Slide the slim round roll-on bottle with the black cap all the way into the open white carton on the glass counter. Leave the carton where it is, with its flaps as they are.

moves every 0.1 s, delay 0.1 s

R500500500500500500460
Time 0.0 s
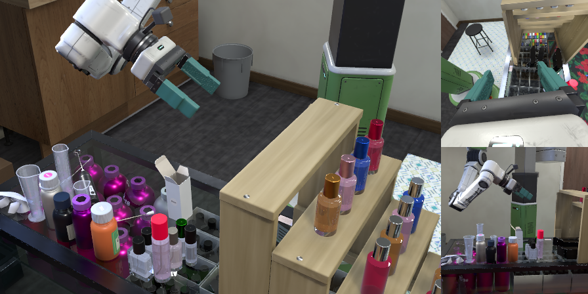C533 R495613462578555469465497406094e436625549

R500502497500500500460
R500505492501501501460
R499510484502502504500
R498517475504503507500
R497522469505504510460
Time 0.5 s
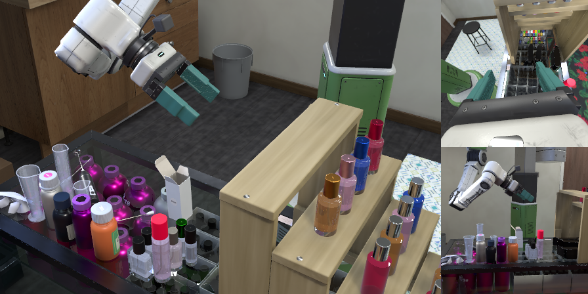C533 R494616457575558469464498407083e436624547

R497525468506505511460
R497526468506505512460
R497527469506505512468
R496527470506505512500
R496528472506506512500
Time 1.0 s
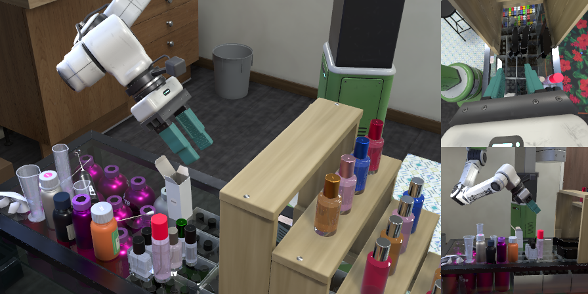C533 R493630440559575472456501410038e435614533

R496526476506506513500e511485477
R497522482506505512500
R497519486505504511500
R497518488504504508500
R499516490502503505500
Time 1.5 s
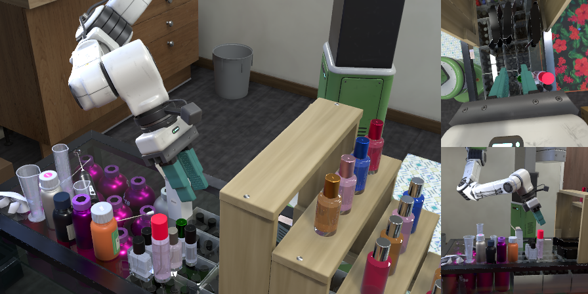C533 R491642430540588476449500414029e440605522

R499513492
R499508495500500501500
hold
R501500500
hold
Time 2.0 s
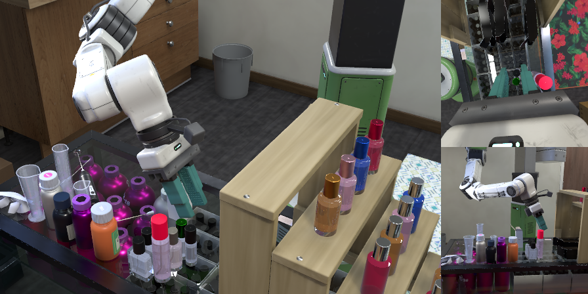C533 R490647427537590477447500415029e443604519

hold
R500506500
R501513499
R501519499
R501521499
R500517500
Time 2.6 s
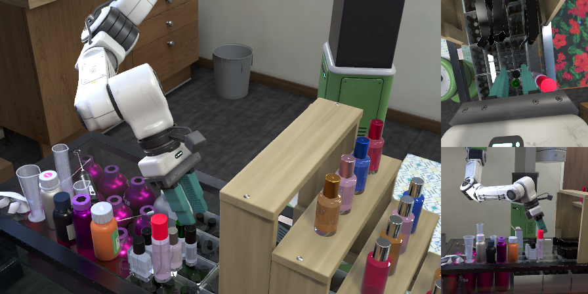C533 R490652426537590477447500415029e444605519

R500511500
R500505500
hold
hold
R500500500500500500488
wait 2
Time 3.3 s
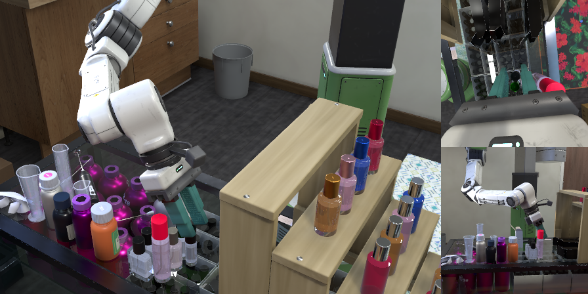C533 R490658426537590477447500415029e445607519

hold
hold
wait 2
R500499501500500500496
hold
hold
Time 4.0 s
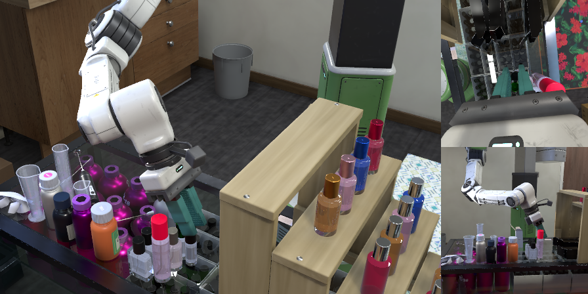C533 R490658426537590477447500415020e445607519

R500500500
R500499500
R500494500
R500486499
R501472499
R502461499
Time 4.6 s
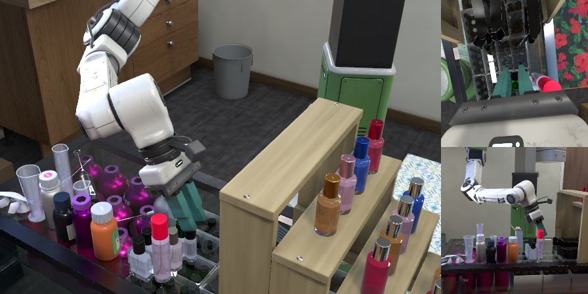C533 R490654426537590477447500415019e444606519

R501458499e495485493
R501461499e496486493
R502469499500502500500e497489495
R501477500500505500500
R500483501500510500500
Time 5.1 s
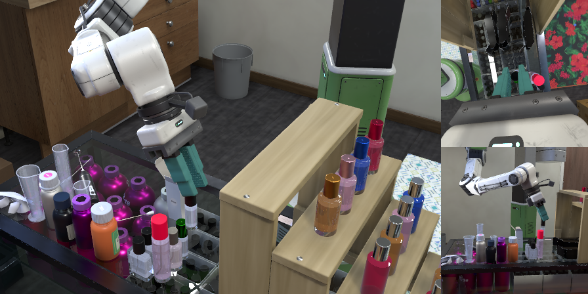C533 R491635426536590476445500416019e442599516

R498483502500515500500
R497484505500517501500
R497485507500518501500
R496488510500519501500
R496490512500520501500
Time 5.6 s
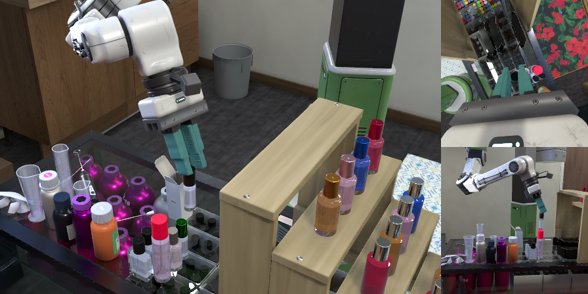C533 R490627428527590467424499435019e438598518

R496492513500520501500
R496493514500520501500e497506506
R495495515500520501500
R495497516500519501500
R495498516500519501500
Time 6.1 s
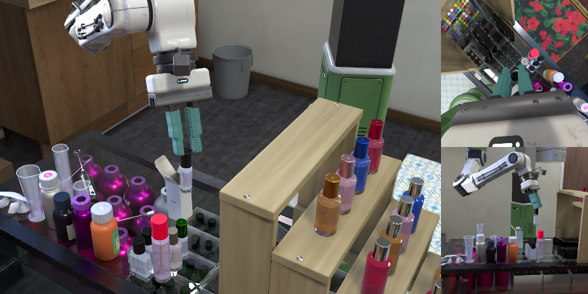C533 R487623436512590459406497466019e435600522

R495499516500520501500
R495500516500520501500
R495501517500519501500e493494502
R495501517500519501500e488484499
R494501517501520501500e487479497
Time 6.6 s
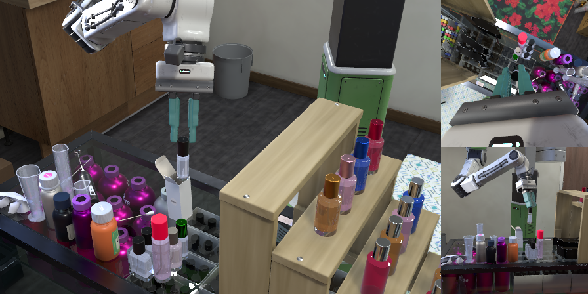C533 R485623444496590457400496501019e433601524

R495502517501520500500e489479496
R495502517500519501500e490478496
R495504517500519501500e492478495
R495505517500519501500e494478494
R496507516500518500500e496482495
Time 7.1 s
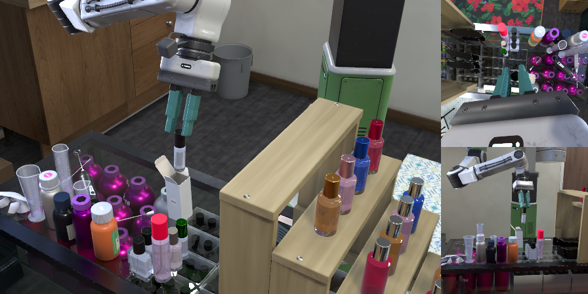C533 R482625453480590461407494536019e428590522

R496508514500514500500e499487496
R498510510501509500500e499493498
R499510506501505500500e499496499
R500507503500502500500e500497499
R500502501
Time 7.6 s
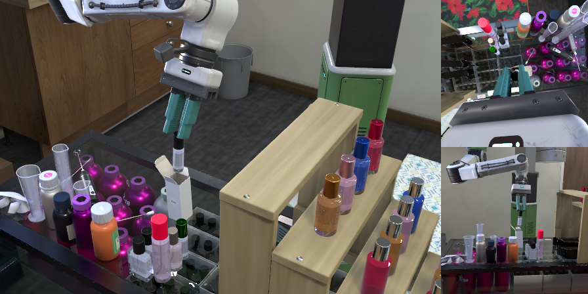C533 R481630458472590466415494552019e426584521

hold
hold
hold
R500505500e501499499
R500510500e500497499
R500515500e499495499
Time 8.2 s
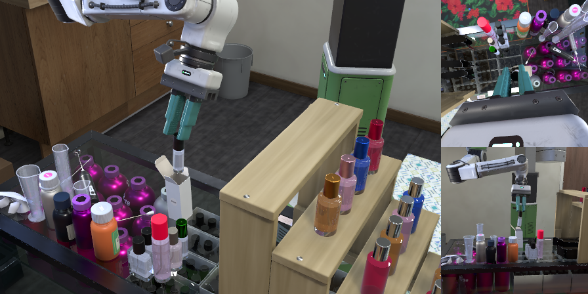C533 R481631459472590466415494553019e426584521

R500519500e499500501
R500524500
R500528501
R499529501
R500528501
